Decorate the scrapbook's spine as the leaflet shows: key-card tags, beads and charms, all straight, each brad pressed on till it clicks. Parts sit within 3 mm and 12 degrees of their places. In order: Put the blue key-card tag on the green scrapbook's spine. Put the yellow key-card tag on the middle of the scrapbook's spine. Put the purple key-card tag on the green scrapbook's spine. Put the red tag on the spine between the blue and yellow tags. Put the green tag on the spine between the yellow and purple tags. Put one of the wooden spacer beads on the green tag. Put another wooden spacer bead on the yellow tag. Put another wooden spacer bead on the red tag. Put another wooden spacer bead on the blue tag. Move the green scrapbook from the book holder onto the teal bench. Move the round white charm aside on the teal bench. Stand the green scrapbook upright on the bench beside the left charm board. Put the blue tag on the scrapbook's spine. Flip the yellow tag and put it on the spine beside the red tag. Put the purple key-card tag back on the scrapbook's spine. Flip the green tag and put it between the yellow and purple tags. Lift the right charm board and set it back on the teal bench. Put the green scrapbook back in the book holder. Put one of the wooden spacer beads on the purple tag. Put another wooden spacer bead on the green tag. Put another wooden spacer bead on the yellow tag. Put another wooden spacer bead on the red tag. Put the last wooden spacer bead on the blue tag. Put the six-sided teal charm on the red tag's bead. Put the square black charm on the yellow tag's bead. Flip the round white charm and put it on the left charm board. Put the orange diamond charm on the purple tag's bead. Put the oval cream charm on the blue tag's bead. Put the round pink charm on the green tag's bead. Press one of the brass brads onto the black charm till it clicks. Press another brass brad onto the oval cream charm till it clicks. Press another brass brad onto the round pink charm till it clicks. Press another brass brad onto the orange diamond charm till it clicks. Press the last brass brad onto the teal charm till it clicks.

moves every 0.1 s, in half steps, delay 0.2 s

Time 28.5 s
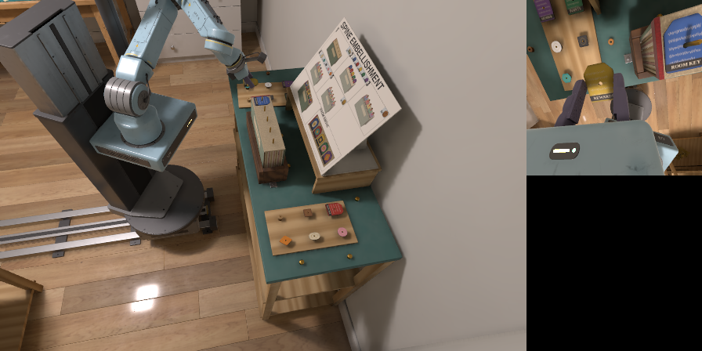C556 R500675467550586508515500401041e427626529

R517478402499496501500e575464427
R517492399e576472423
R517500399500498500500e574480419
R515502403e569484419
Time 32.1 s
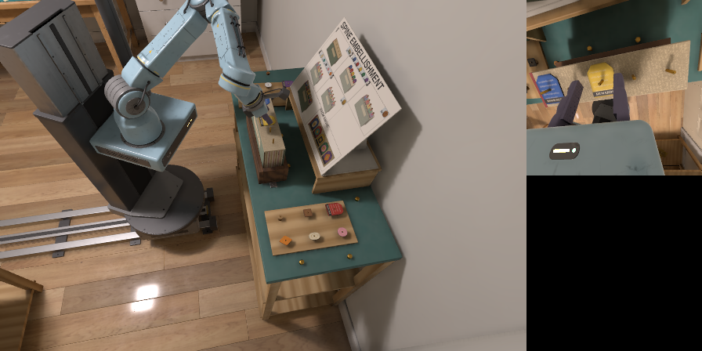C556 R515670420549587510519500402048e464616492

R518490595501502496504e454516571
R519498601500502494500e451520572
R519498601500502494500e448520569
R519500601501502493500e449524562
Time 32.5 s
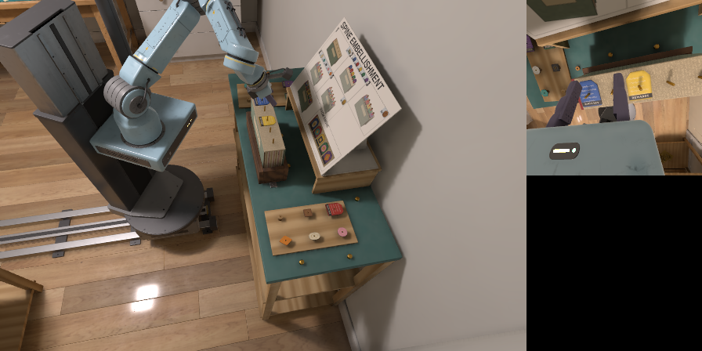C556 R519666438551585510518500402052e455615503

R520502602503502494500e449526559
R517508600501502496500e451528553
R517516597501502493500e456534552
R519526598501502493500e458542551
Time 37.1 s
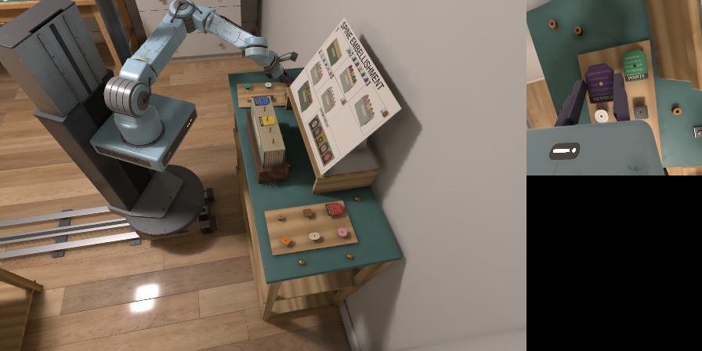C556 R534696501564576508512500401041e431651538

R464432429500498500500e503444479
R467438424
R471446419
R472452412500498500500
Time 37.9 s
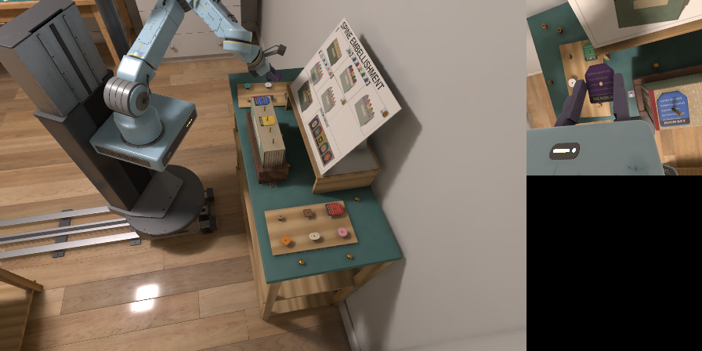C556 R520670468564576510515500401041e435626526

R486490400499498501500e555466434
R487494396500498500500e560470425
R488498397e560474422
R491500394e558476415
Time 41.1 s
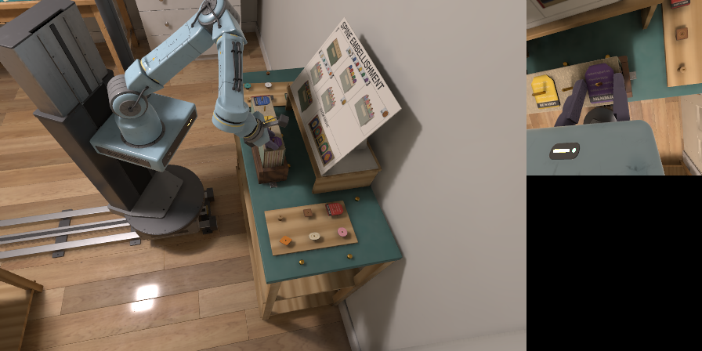C556 R520674397563576513519500402041e474615468

Re491486495
Re478466485
Re469454480
Re468454476
Re466456475
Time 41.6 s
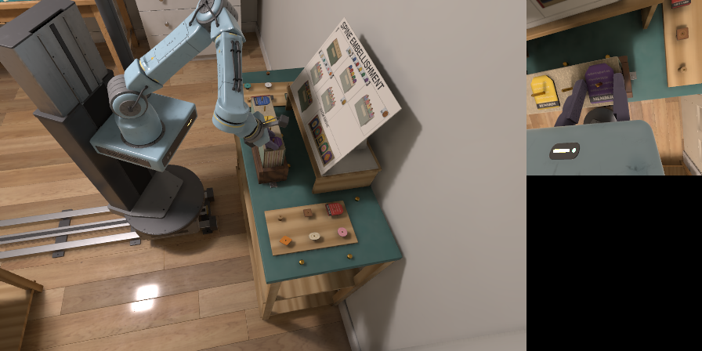C556 R520675397563576513520500402041e472612467

Re466458472
R500500500e466458469
Re466462469
hold
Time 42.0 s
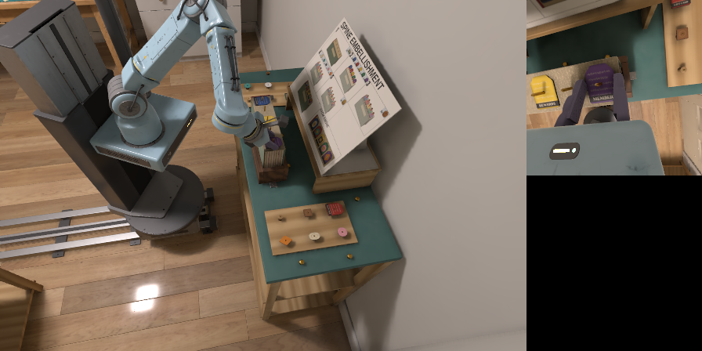C556 R520675397563576513520500402041e465602462

hold
hold
R500500500500500500510
R500500500500500500507
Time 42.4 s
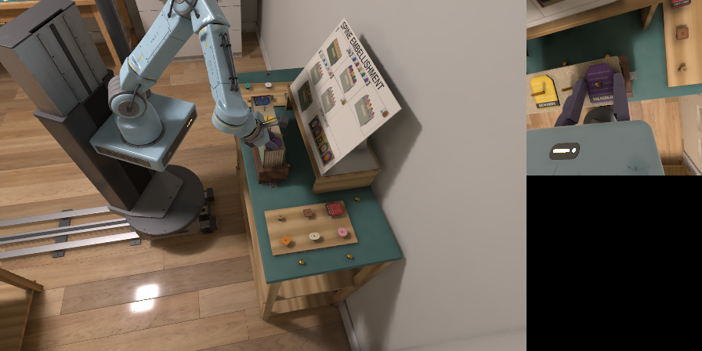C556 R520675397563577512520500402041e461598458

hold
hold
R500492497
R501478496
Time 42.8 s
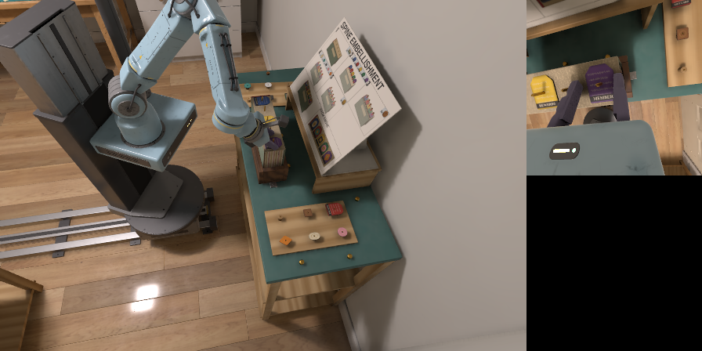C556 R520675397563577512520500402048e461598458

R506466487
R517462470
R530466449500500500504
R544480431
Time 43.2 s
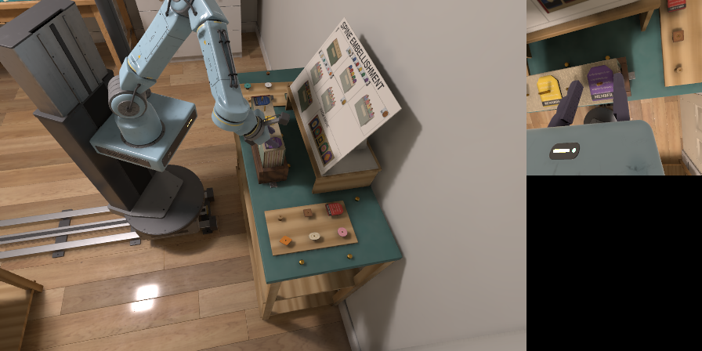C556 R520670396563576512520500402048e459596457

R552496420
R554506417500502500500
R556514421
R560528428
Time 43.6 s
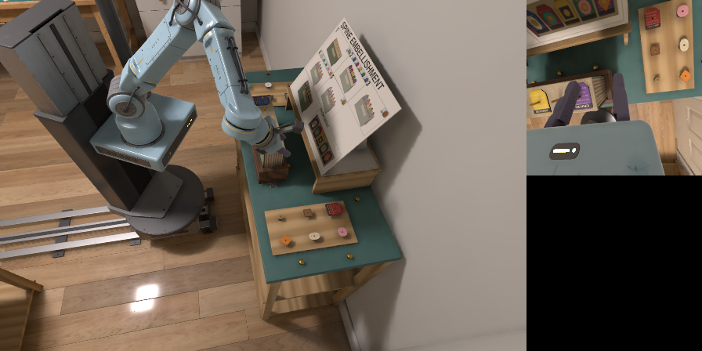C556 R529666381563577512520500402052e465600445

R562544438
R561558451
R559570462e542576454
R557576473500502500500e538576464
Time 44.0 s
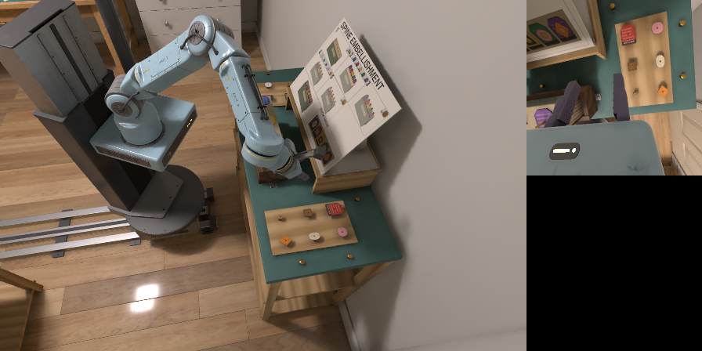C556 R542671366563577512519500402052e474612430

R556580480e535576467
R550578484
R545574487
R539562490
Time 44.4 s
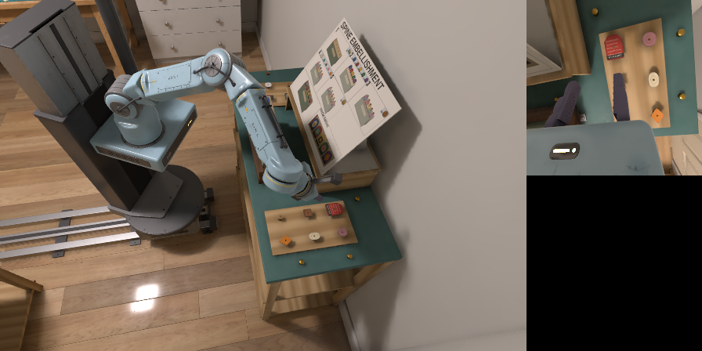C556 R554687359563577512518500402052e482628421

R531544493
R521530495
R511518497
R504508498
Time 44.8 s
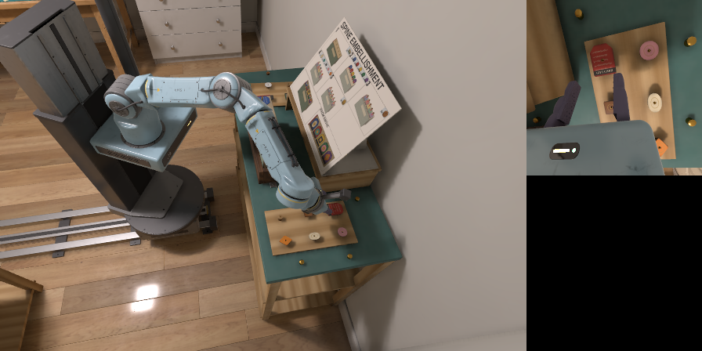C556 R563700356563577511518500402052e486641415

hold
hold
R512506505
R524512506
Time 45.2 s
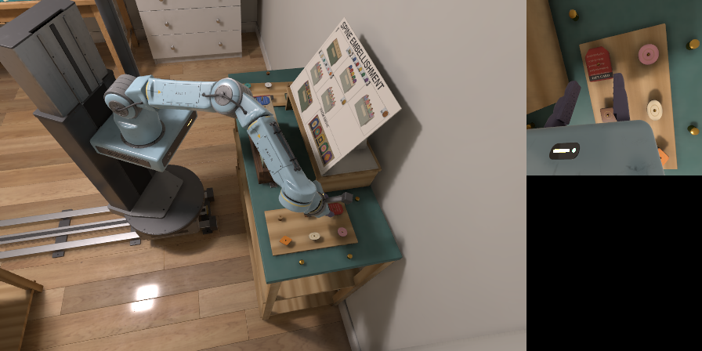C556 R564703355563577511518500402052e486644414

R531520507
R530522506501500499500
R523522507
R513520506
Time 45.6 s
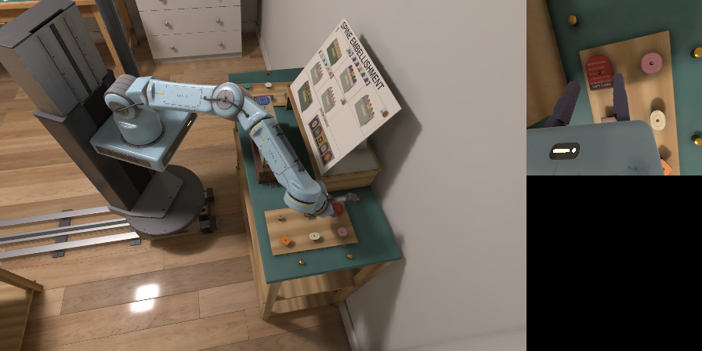C556 R569705356563577511518500402052e487648413

R505512507
R500504506
R499500504
hold
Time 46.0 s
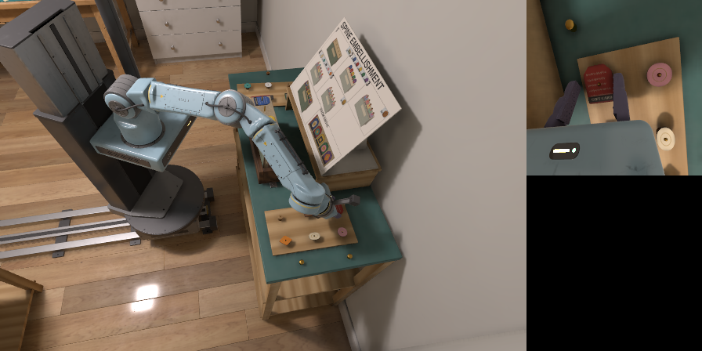C556 R572709358563576512518501402052e488652412

R500500500
R500500500500500500485
hold
hold
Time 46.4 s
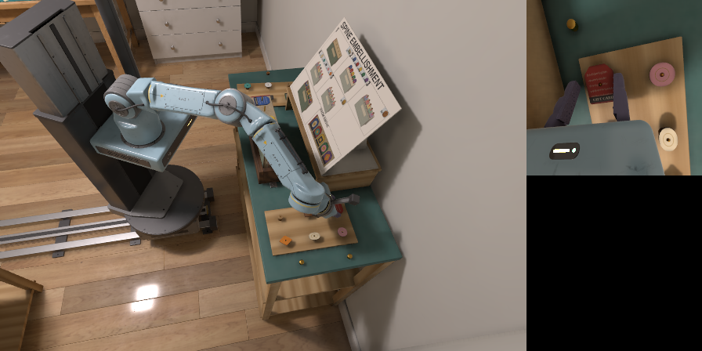C556 R572709358564576512518500402052e488651413

hold
R500500500500500500492
hold
R500498500
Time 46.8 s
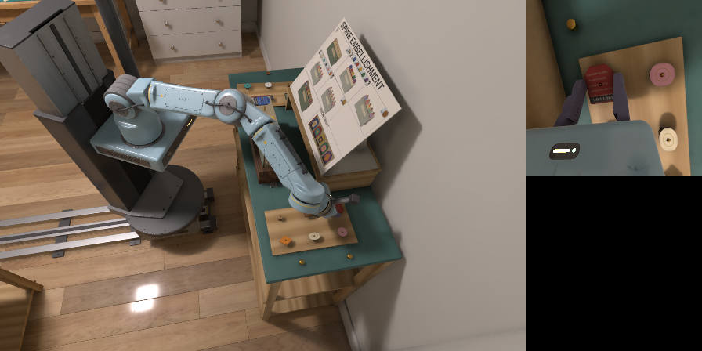C556 R572709358564576512518500402041e488651413

R497484500500500500504
R492464503
R481444509
R470430516
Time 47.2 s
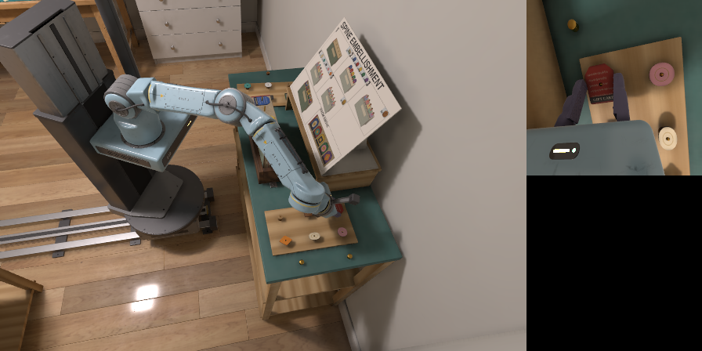C556 R572708358564576512518500402041e488650413

R460416523
R456408525
R453408525e476424544
R452408523
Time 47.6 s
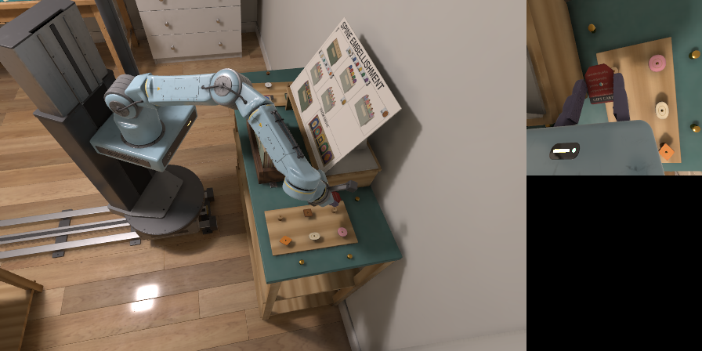C556 R566693362564576512518500402041e485637419

R452410526
R450412528
R448414536
R445422542
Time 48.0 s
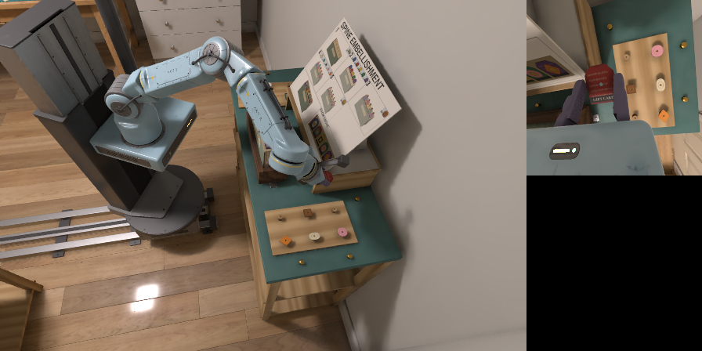C556 R555673367564576512518500402041e479620428

R443428551
R439436558
R438450568499498501500e444442568
R437464575e441448571
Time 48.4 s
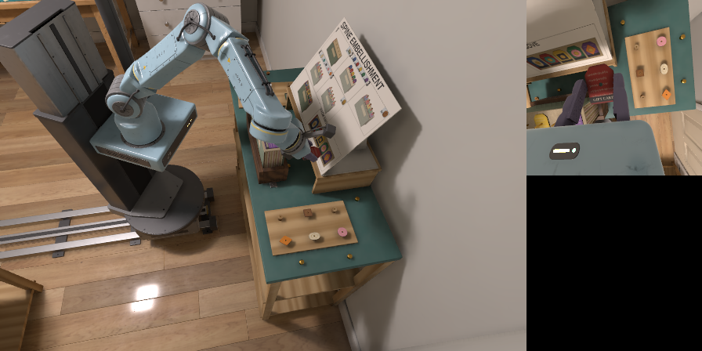C556 R543656376564576512518500402041e468604439

R440482583e437454572
R439494588501500501500e432458571
R443506586e434464567
R442516585e432470563
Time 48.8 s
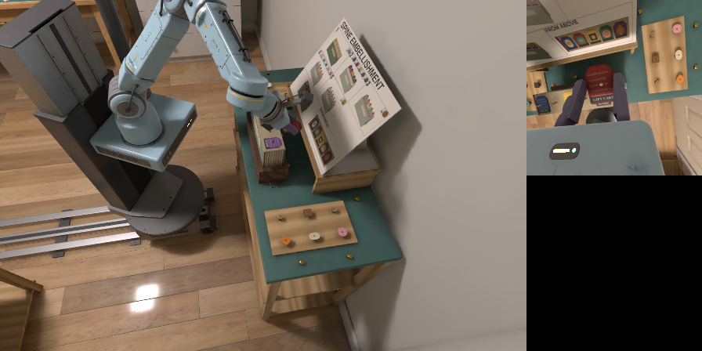C556 R529648392563576512519500402041e455592454

R443526586e433476558
R447536579e441484552
R451550572e454492547
R456556566e468498541
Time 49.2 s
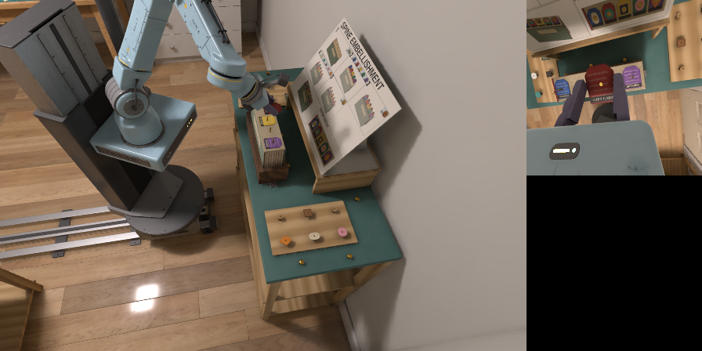C556 R516651411563576513519500402041e440585468

R464552554500498500500e479500532
R472544542
R480532531
R487520520
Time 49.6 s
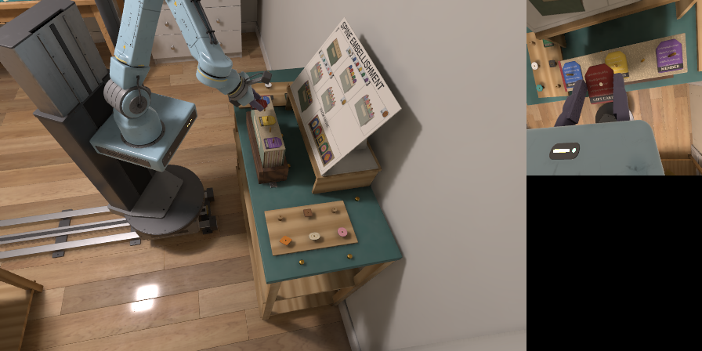C556 R507662425563577513519500402041e432584477

R492510509
hold
hold
hold
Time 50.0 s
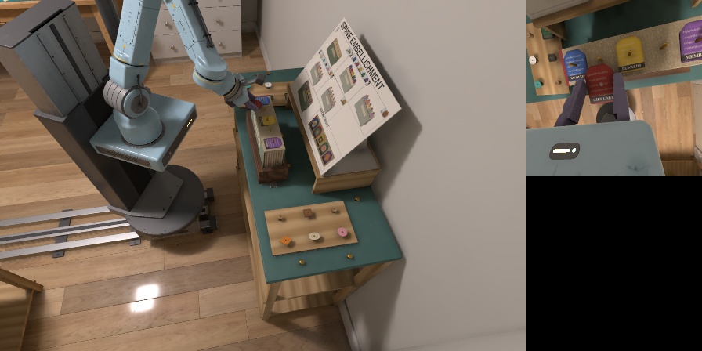C556 R503667430563577513520500402041e431585479

Re515516522
Re529530543
Re533536547
Re534538542
